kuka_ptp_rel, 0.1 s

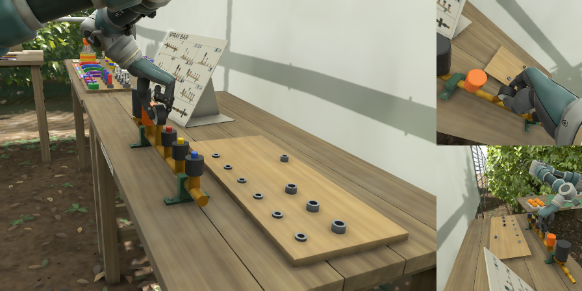R joints 112 22 -111 125 -117 84 -65, 460 19 125, 4 -1 -100, 99 -15 4, 7, tips 13 32 124, 16 63 125, 7 46 63, -10 43 55, -22 42 51. Torso joints 661. Base. Camera 143 -802 369, 48 81 -34, 87 -49 4

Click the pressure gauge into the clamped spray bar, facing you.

PTP_REL {A1 0.00, A2 0.06, A3 -0.02, A4 -0.01, A5 -0.01, A6 -0.05, A7 -0.05}
GRIP(8.3)
SET_thumb({thumb_x -0.1, thumb_y -1.4, thumb_z 0.3})
SET_index({index_x -0.8, index_y 1.3, index_z 0.4})
